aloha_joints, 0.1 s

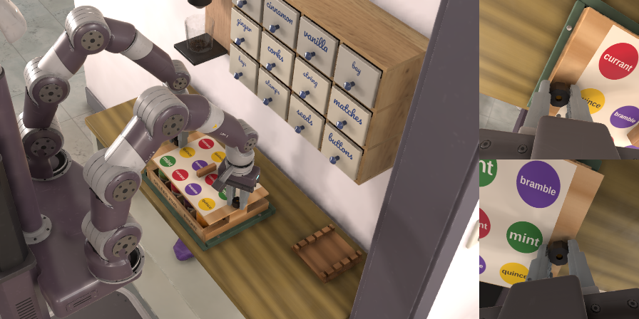R joints -1 6 30 100 0 44 -29, 411 -180 103, 0 0 -100, 51 -86 0, 24. L joints -14 15 15 107 0 41 29, 410 101 101, 0 0 -100, 27 -96 0, 24. Torso joints 550. Base. Camera -298 -1073 1357, 45 56 -70, 81 -59 4
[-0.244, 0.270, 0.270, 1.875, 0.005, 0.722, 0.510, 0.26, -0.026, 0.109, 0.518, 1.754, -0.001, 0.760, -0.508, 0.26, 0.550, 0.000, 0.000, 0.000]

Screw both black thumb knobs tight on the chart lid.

[-0.242, 0.270, 0.275, 1.870, 0.007, 0.724, 0.054, 0.20, -0.026, 0.115, 0.517, 1.750, 0.001, 0.760, -0.055, 0.20, 0.549, 0.000, 0.000, 0.000]
